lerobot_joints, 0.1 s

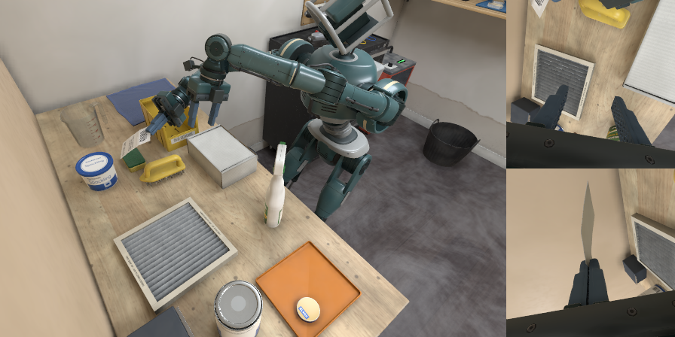R joints 84 40 -75 83 -134 29 143, 716 -146 236, 89 40 -23, -31 15 -94, 0. L joints 117 -8 -97 37 -80 91 -42, 603 -30 287, 35 2 -94, -93 -6 -35, 60. Torso joints 382. Base. Camera 921 590 772, -46 -55 -70, -79 62 3
{"right_j1.pos": 83.5, "right_j2.pos": 39.7, "right_j3.pos": -75.2, "right_j4.pos": 83.2, "right_j5.pos": -134.0, "right_j6.pos": 29.5, "right_j7.pos": 143.3, "right_grip.pos": 0, "left_j1.pos": 117.4, "left_j2.pos": -8.2, "left_j3.pos": -97.0, "left_j4.pos": 36.9, "left_j5.pos": -80.1, "left_j6.pos": 91.4, "left_j7.pos": -42.0, "left_grip.pos": 54, "t1.pos": 382.1, "forward.pos": 0.0, "left.pos": 0.0, "turn_left.pos": 0.0}

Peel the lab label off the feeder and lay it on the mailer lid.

{"right_j1.pos": 83.6, "right_j2.pos": 39.2, "right_j3.pos": -75.2, "right_j4.pos": 82.8, "right_j5.pos": -134.1, "right_j6.pos": 29.6, "right_j7.pos": 143.3, "right_grip.pos": 0, "left_j1.pos": 117.3, "left_j2.pos": -7.8, "left_j3.pos": -97.0, "left_j4.pos": 37.1, "left_j5.pos": -80.1, "left_j6.pos": 91.2, "left_j7.pos": -42.1, "left_grip.pos": 54, "t1.pos": 382.1, "forward.pos": -21.8, "left.pos": -16.9, "turn_left.pos": -3.9}
